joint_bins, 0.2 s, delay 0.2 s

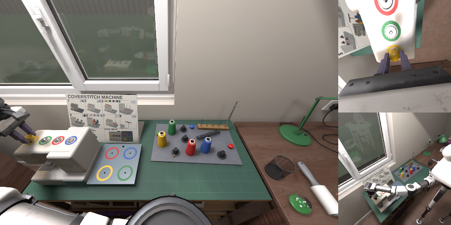R joints -86 106 99 50 72 94 -58, 563 586 243, 0 -1 -100, -100 -9 0, 27. Torso joints 621. Base. Head 0 42. Camera 254 0 659, 74 0 -67, 0 -100 0

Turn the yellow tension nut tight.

129 125 124 124 132 132 215 47 128 128 128 128 128 128
